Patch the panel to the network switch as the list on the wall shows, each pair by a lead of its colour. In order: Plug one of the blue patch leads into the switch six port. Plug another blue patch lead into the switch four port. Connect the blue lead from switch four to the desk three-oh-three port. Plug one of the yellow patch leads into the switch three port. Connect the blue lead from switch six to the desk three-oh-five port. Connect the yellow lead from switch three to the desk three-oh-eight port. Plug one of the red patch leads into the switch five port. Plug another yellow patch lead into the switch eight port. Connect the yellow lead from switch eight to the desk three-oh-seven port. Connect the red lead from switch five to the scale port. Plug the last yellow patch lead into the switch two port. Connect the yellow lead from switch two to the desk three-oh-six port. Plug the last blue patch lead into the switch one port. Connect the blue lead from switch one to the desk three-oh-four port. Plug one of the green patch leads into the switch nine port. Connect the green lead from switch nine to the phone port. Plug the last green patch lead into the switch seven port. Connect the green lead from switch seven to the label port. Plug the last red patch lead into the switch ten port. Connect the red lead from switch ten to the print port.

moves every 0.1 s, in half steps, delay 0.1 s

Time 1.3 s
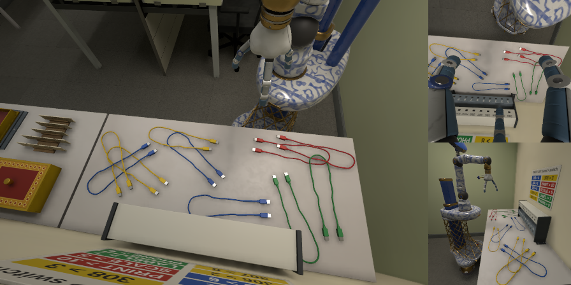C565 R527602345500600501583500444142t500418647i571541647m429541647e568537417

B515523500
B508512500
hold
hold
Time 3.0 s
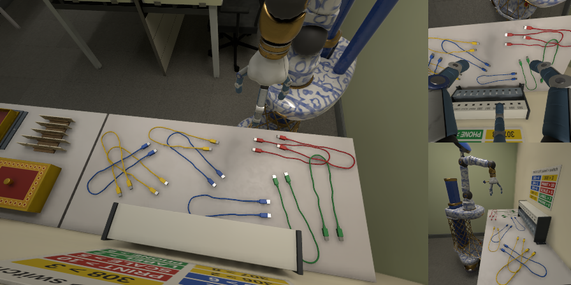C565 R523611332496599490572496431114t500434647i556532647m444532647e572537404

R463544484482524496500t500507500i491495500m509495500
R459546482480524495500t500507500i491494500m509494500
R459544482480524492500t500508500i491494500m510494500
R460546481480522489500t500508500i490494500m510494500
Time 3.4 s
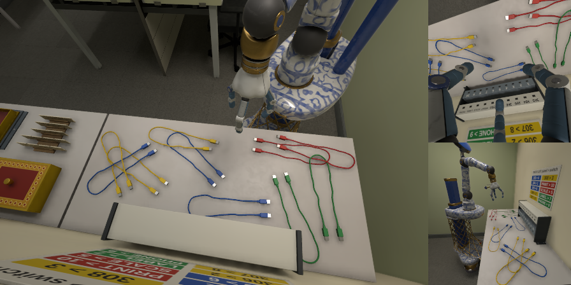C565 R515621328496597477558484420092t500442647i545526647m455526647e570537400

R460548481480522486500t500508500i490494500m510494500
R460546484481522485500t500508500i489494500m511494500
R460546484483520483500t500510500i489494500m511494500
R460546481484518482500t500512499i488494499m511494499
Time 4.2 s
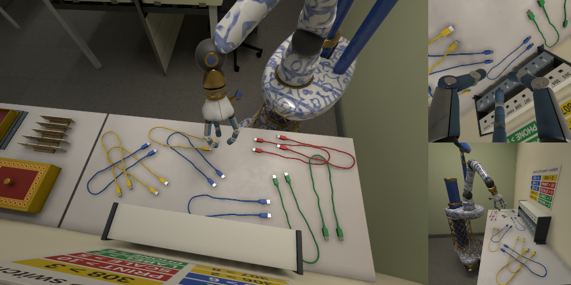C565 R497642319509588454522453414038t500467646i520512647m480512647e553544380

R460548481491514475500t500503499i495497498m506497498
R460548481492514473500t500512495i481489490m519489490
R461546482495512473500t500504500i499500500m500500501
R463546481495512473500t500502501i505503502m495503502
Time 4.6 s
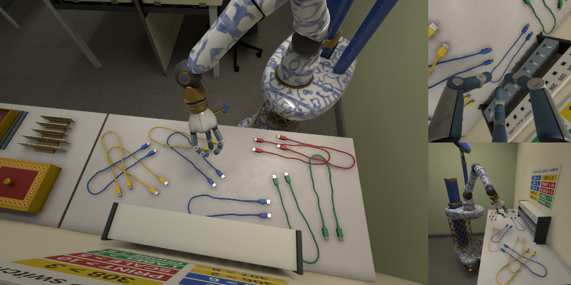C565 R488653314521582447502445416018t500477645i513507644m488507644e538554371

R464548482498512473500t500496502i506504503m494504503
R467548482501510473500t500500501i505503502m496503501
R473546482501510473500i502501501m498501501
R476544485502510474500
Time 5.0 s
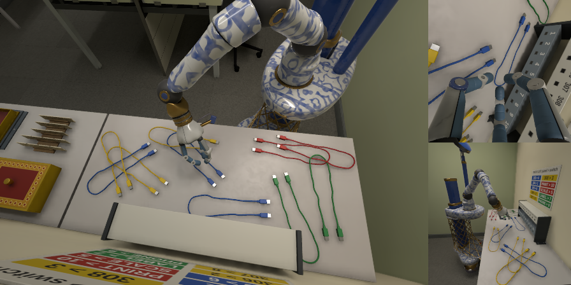C565 R480664310535575444481447417022t500479646i516509646m485509646e520573365

R484542488502508477500
R491544489502506477500e469562486
R497542489504506479500
R500540489505504480500
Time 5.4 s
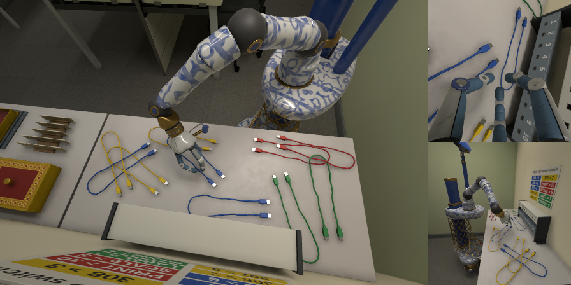C565 R477674307545569444467454417023t500480646i517510646m483510647e512587362

R501534493504504484500
R503526494503504489500
R504518496503502491500
R503514497503500494500
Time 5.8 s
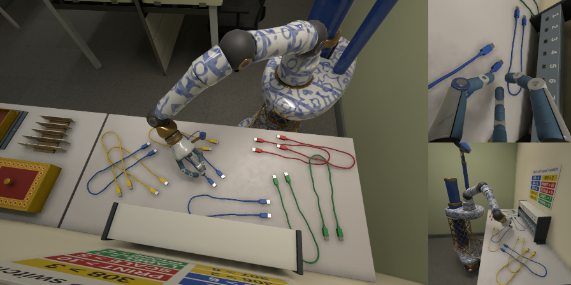C565 R477680305551565444461460417023t500480646i517510646m483510647e509594362

R501510499501500496500
hold
hold
hold
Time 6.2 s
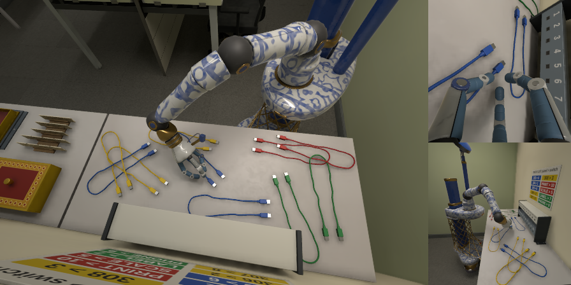C565 R478682305553564445459463417023t500480646i517510646m483510647e508597361

R513504493499500501500
R524510484
R529514478
R528516480499500501500
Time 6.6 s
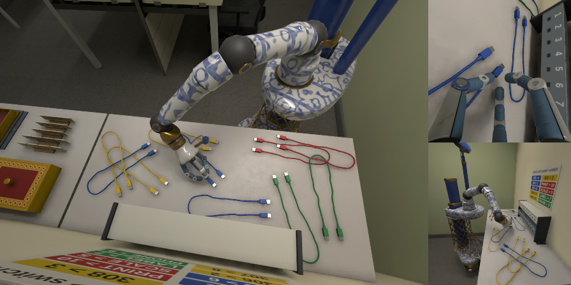C565 R481684302553564445459462417023t500480646i517510646m483510647e509596360

R520516485
R511516491
R506516494
R504514496
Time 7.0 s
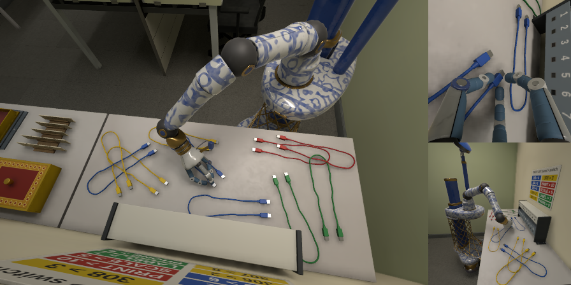C565 R485688300553564444460461417023t500480646i517510646m483510647e511596358

hold
R501508499
Rt500502501i496498500m504497500
hold
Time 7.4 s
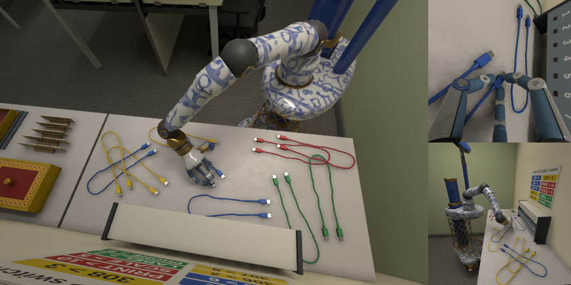C565 R485689299553564444460461417019t500484645i516509646m485510646e511597358

Rt500502501i496498500
Rt500496501i496497500m498499499
Ri496497500m498499499
Ri496497500
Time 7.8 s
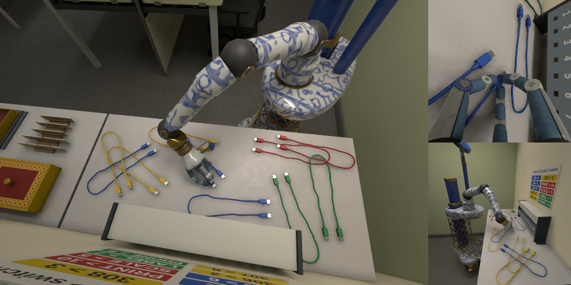C565 R485689299553564444460461417014t500486645i512507647m486510647e511597358

Ri496498500
Ri496498500
Ri495498500
Ri497498500
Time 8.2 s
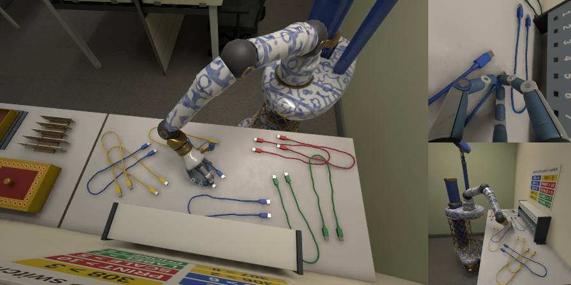C565 R485689299553564444460461417011t500485645i507504647m486510646e511597358

Rt500500501i496497497m503496498
Rt500502500i494496495m506495497
R500500500
R500490500t500502499i493496496m506495497
R500480500t500504498i493497496m507495497
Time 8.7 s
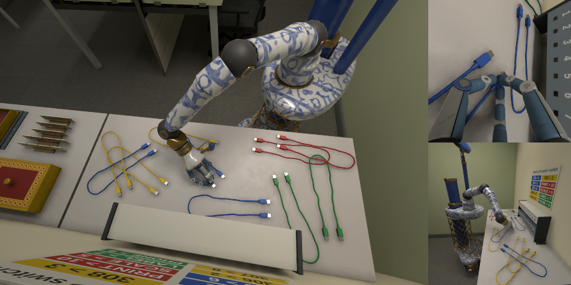C565 R485688299553564444460461417008t500485645i504502645m487509646e511596358

R500472500t500505498i496498498
R500474500i497499499
R500478500i498499499
R500484500t500505498m506495497
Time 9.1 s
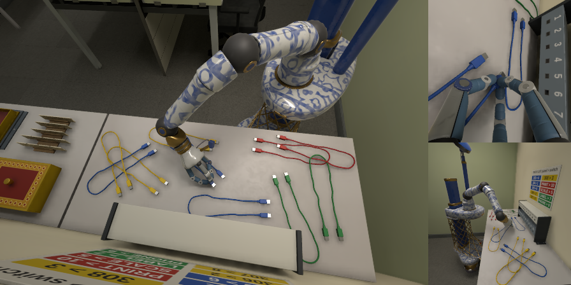C565 R485683299553564444460461417007t500485645i504502645m487509646e512592359

hold
hold
hold
R500480500499512499500t500508496i495496497m510492494e513474501
R501460499497528497500t500509495i494496496m510491493
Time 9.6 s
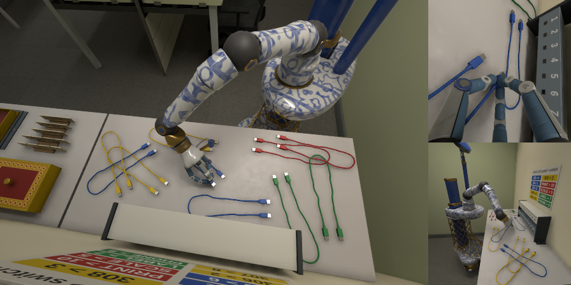C565 R485681299552564443458461418007t500485645i504502645m487509646e513590359

R501456496494544497500
R498460490491556495500
R498468487490560496500i495497497m510491494
R497476483491560497500e537444513
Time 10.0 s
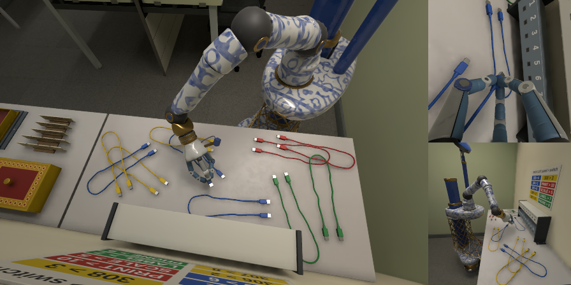C565 R485673297534560428435460436006t500486645i503501644m487508645e518578363

R495484468491560497500t499510495i494496497m511490493
R493496452490554499500t499511494i493495495m513489491
R493508444494538500500t499513493i491494494m514487490
R492518439497522500500t499513493m515487489
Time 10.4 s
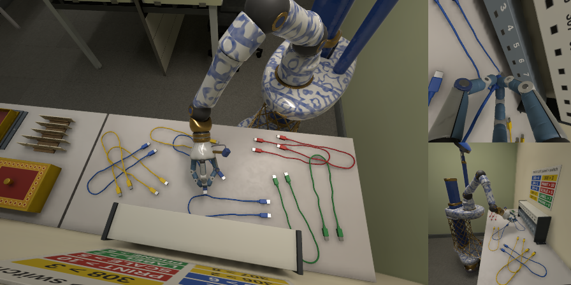C565 R483670290499554416413458473006t500486645i503501645m487508646e525569363

R492518448497512500500t499513493
R495512465499508501500t499513493
R498504482
R501500493t499511495i495496497m512488492
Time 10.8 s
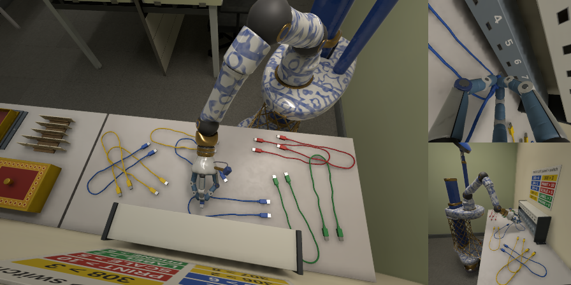C565 R481673279489553416411458485005t500486644i503501644m487508645e526573358

Rt499509495i498498499m510489493
Rt499510495
Rt499510495
Rt499510495
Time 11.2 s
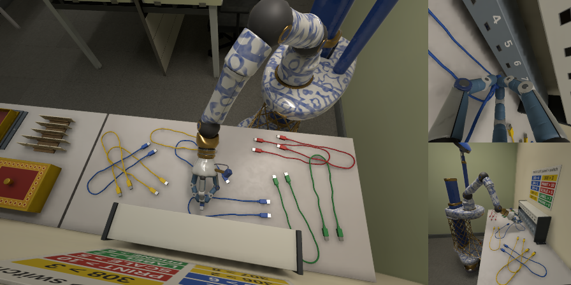C565 R481673279489553416411457485006t500486645i503501645m487508645e526573358

hold
hold
hold
hold
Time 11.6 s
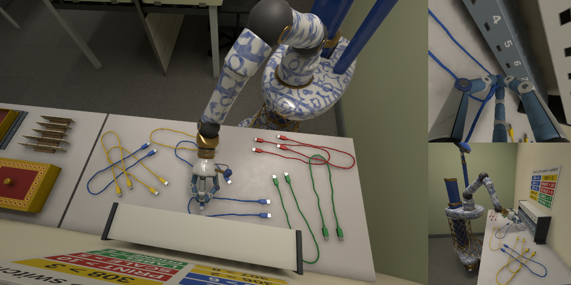C565 R481673279489553416411457485006t500486645i503501645m487508645e526573358

hold
R500498489494502500500
R501496476490504499500
R501496473493504499500
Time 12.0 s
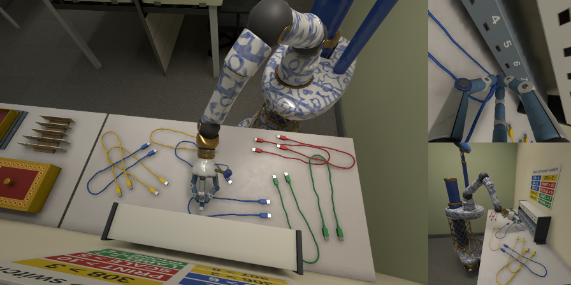C565 R481673278488552415411457486006t500486645i503501645m487508645e526573357

R500496477494504500500
R498498482
R498500484t499511495m510488493
R498500490
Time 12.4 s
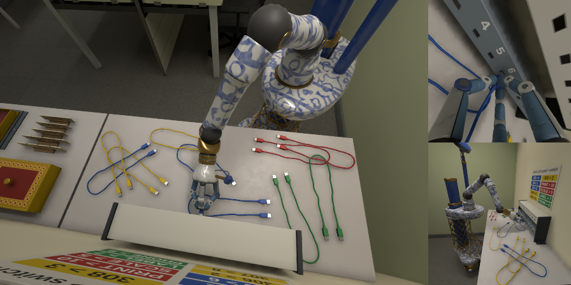C565 R480672272486548413410457490006t500486645i503501645m487508645e526576355

Rt499511494m511487492
Rt499513493i496497498m513486491
Rt499514492i495496496m514485489
Rt499517490i490493493m519483485
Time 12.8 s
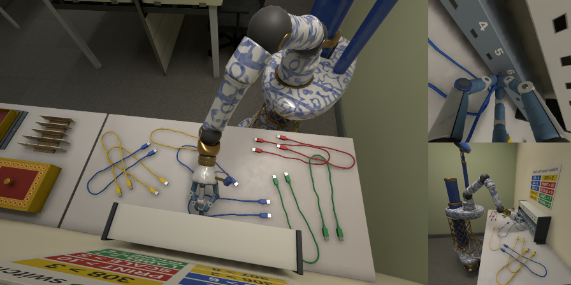C565 R480672271486548413410457490005t500486645i503501645m487508645e526576355

R500500494500502500500t499525483i480487483m528478474
R501502490497504500500t499527482i478487482m530477472
R500504486t499526482
R498506482t499526482i479487482
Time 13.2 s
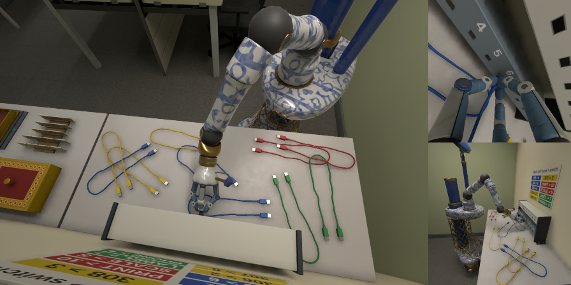C565 R480672271485547413410457493004t500487644i502500644m488508645e527576354

R498508482
R495510479t499526482i480488483m530477472
R498508479t500523486i472485472m531482474
hold
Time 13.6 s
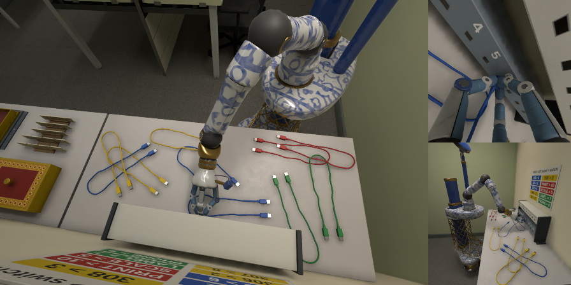C565 R480672269485547413410457493004t500487644i502500644m487508645e527577353

hold
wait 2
R498504493t500512493i485492488m517490489
R499502499t500499500i500500501m500499500
R499500499i501500500m499500500
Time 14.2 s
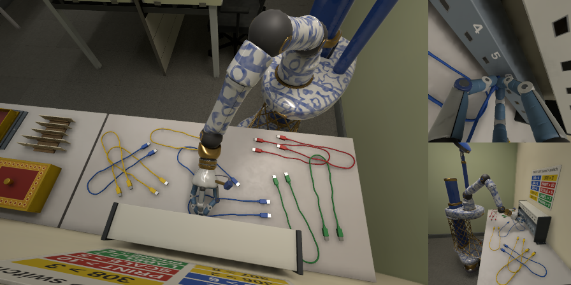C565 R480672269485547413410457493005t500486644i502500644m487508645e527577354

R499500499t500499500i502501500m499500500
R500498506t500499500i502501500m499500500
R502498513503498500500t500499500i502501500m499501500
R502496518503496500500t500499499i502501500
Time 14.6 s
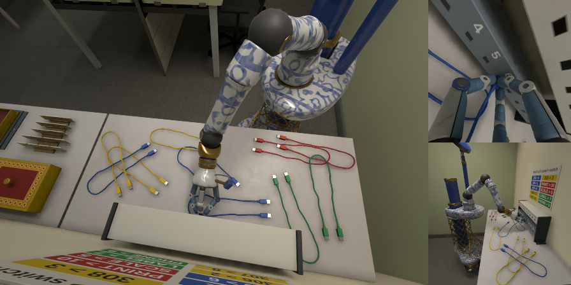C565 R480672269485547413410457492009t500484644i504501644m485509646e527576354

R502496518m499500499
R503498511t500499501i504502501
Rt500498502i510506502m499500501
R500500500i511507502
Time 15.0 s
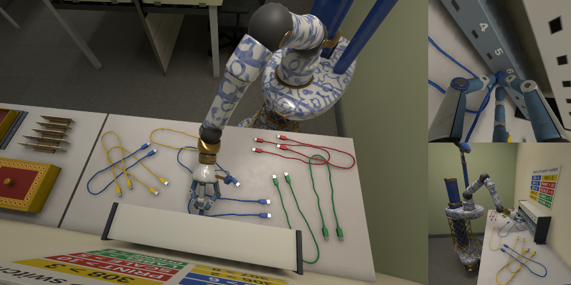C565 R481672273486548413410457491014t500482645i508504644m484510645e527575356

hold
R500498503t500499501i505503501m499500500
R502486516m499500500
R503472528500498500500i501501501
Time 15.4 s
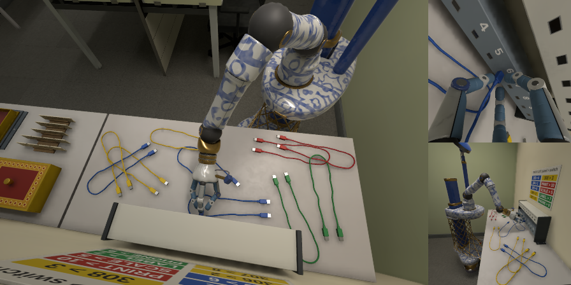C565 R481671273486548413410457490022t500481646i516509646m483510646e527575356

R505462538501490499500
R505458544503480500500
R515458545504464501500
R528466540506450500500
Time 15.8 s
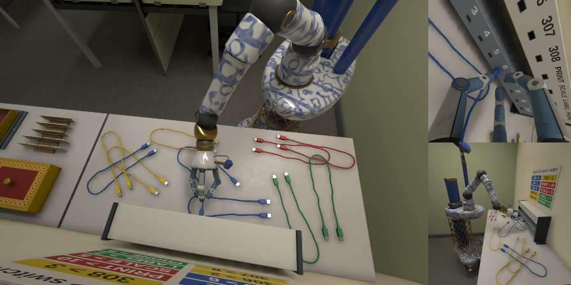C565 R483661283499549413413457476023t500481646i517510647m483510646e527567364

R540484527508440500500
R551500513509436503500
R560512504509436503500
R564518500509436503500
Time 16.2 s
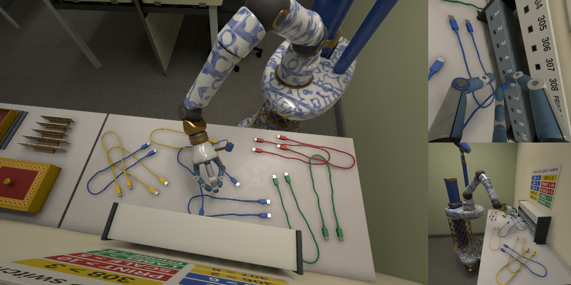C565 R495660287536554424434458438023t500481646i517510647m483510646e524570363

R565520496507436504500
R565522493504438504500
R565524490504438504500e505550452
R565526487504438507500
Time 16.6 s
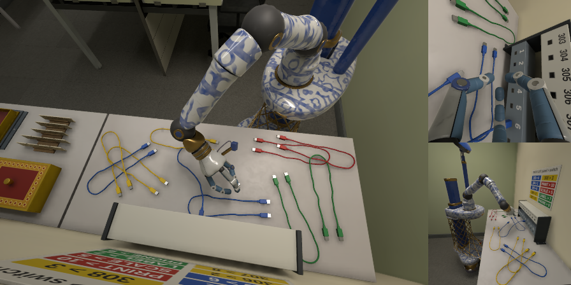C565 R509665287562558448467459415023t500481646i517510647m483510646e523577358

R562534482504438507500
R558542478503442506500
R543554469502452504500
R529558464502464504500
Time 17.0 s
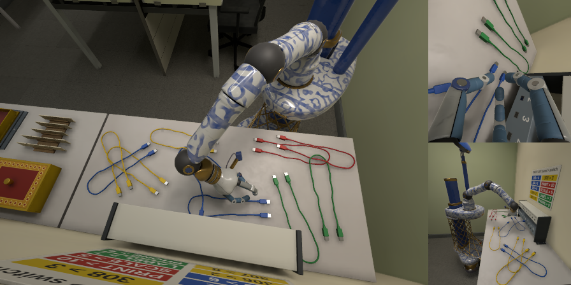C565 R523675282576563485514461409023t500481646i517510647m483510646e525596343

R515546470500478503500
R508530480499488501500
R503514491
hold
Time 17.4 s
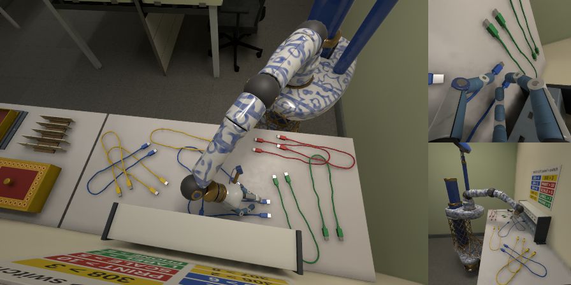C565 R525683278576564494525462411023t500481646i517510647m483510646e526609339

hold
hold
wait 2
R499498499
hold
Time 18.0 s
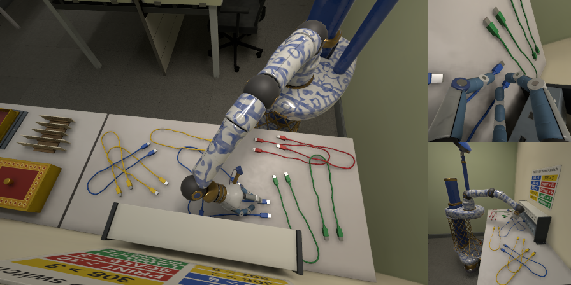C565 R525683278576564493525462411023t500481646i517510647m483510646e526609339

hold
hold
R520508502500498500500
R540518505500496500500
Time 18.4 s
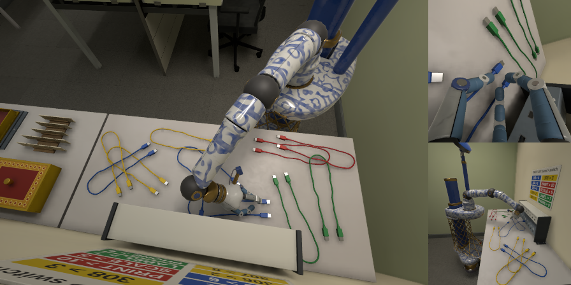C565 R525683278576564493525462411023t500481646i517510647m483510646e526610339

R540520505500496500500
R527522504500496500500
R516522501
R510518501
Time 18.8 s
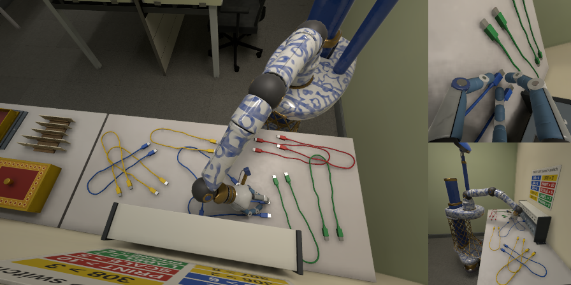C565 R533688279577564496527461412023t500481646i517510647m483510646e529607337

R504510501
R501508499t500497502
R501508499t500501502i495497500m502497501
hold
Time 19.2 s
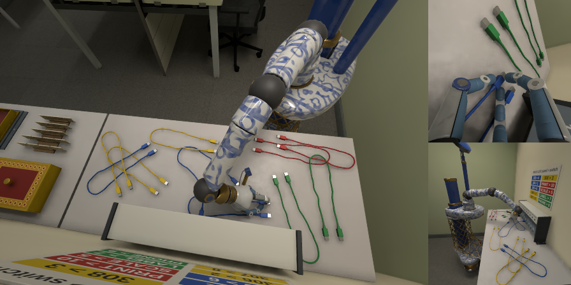C565 R534689279577564496528461412020t500484645i517510647m484511646e529607337

Rt500502502i495497500m502497501
Rt500496501i495497500m497499500
Ri495497500
Ri495497500
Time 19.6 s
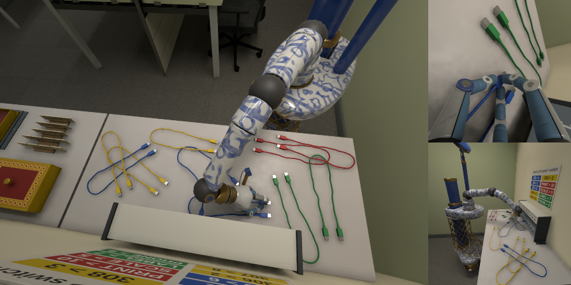C565 R534689279577564496528461412013t500486645i510506647m486511646e529608337

Ri495497499
Rt500497501i498499499m499499500
Rt500501500i495497496m504496498
Rt500505499i491495494m508493496
Rt500507497i488493492m511492494
hold
R500500500m509492495
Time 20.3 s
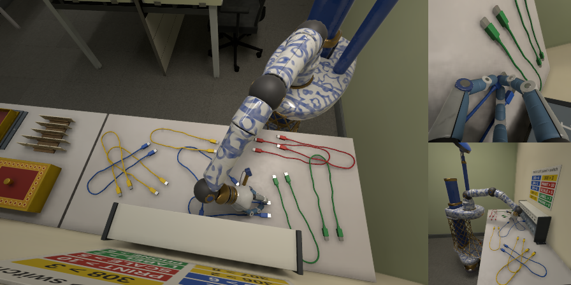C565 R534689279577564496528461412009t500487645i507504646m487510645e529608337

R500492500i489494493
R500482500
R499474501t500505498i496498498m508494496
R499472501t500504498i500500501m506495496
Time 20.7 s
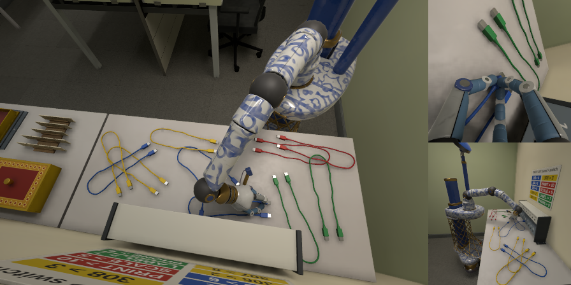C565 R534685279577564496527461412006t500486645i503502644m486509646e529605337

R500476500
R500486500m506494496
R500494500t500505498m506494497
hold
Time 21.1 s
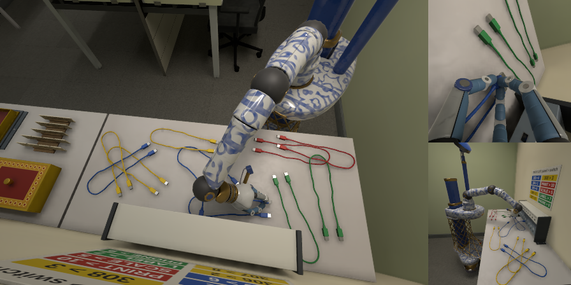C565 R534682279576564496528461412007t500486645i504502645m487509645e530602338

hold
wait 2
Rt500506497i500499500m506493496
R501500501
hold
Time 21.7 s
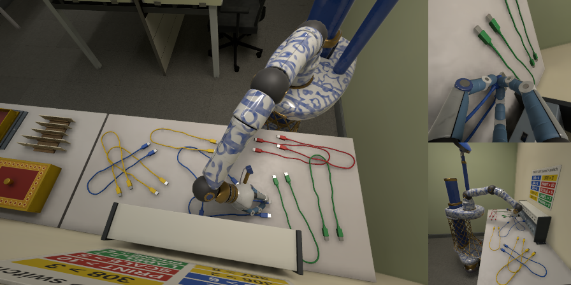C565 R534682279577564496528461412007t500486645i504502645m486509646e530602338

R500500500
hold
hold
R502490518500508500500t499507496i499499499m507491495e509464505
R505478538500518500500t499509495i497498498m510490493
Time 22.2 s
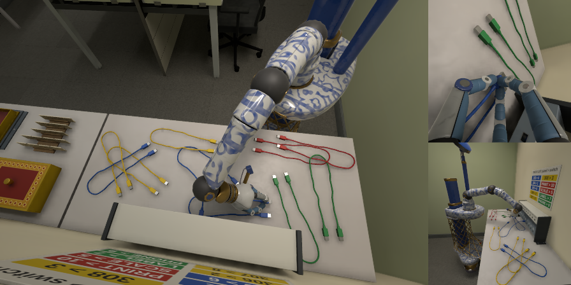C565 R534682279577564496528461412007t500486645i504502645m486509646e530602338

R508468549499524499500t499510494i496497497m511489492
R511462552500528497500t499512494i494496497m513488491
R521452548500532497500t499513493i493495496m514487490
R533438543500538497500t499514493i492495496m515487489
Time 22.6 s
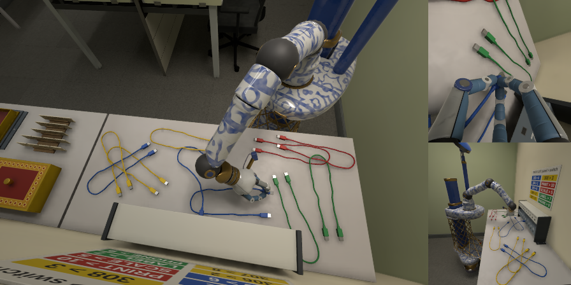C565 R536676288575563482511461409006t500486645i503501644m487508645e532584345

R540430539498544496500t499514493m515486489
R538428536498548496500t499514493i493496496
R516442529498552496500t499512494i497497498m513488491
R488462519497558494500t499511494i498498498m511489492
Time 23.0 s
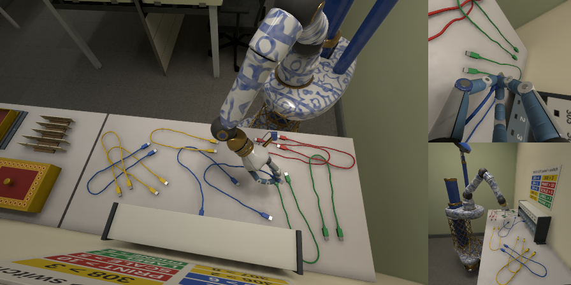C565 R544659296564561453474459412005t500487645i503501645m487508645e542556364

R453488502496560496500t499510495i499499499
R430510489497558497500t499510495e500494511
R415526482496556499500t499511494i498498499m511488492
R410534478496554499500t499512493i496497498m513487491
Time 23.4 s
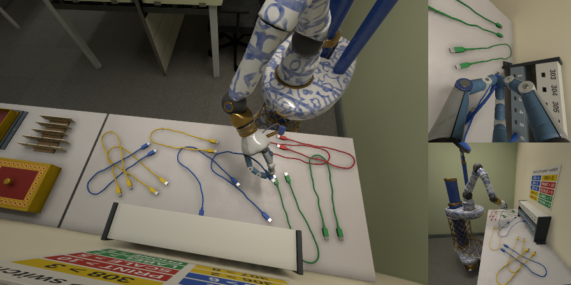C565 R534657296541558430441458431006t500486645i503501645m487508645e543553369

R410536472496550499500t499514492i495496497m515486489
R419536466496548502500t499514491i494496496m515485488
R434534459497542503500t499514491
R452530454499536501500t499514492i495496497
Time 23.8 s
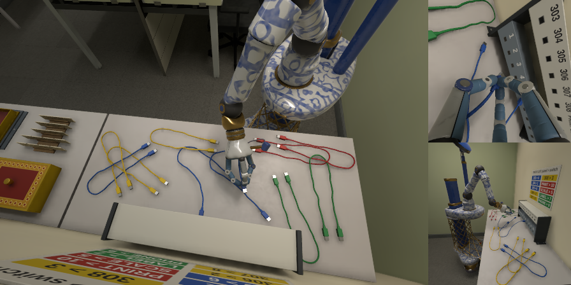C565 R513665290511556418419457460005t500487645i503501645m487508645e538558365

R469528445496528502500
R486526439496522502500
R492520448499516501500t499514492i496497497
R498510465499510501500t499515492m516485488
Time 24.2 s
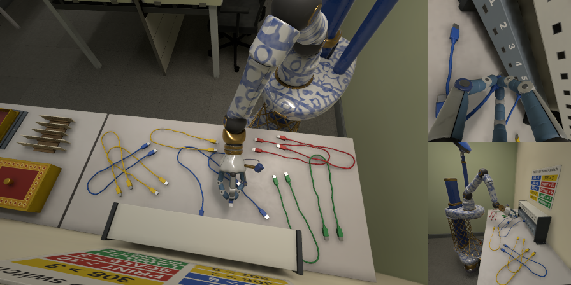C565 R505671279493555416412457479005t500487644i503501644m487508645e538565356

R498504482t499515492
Rt499509495i499499499m510488492
R501500499t499509495
Rt499510495
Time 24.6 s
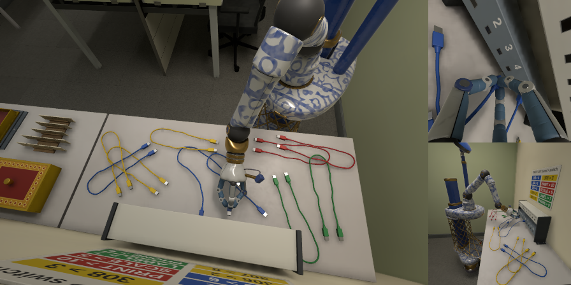C565 R504673274489554417412456484006t500487644i503501644m487508645e539567353

Rt499510495
hold
hold
R497498489500504500500
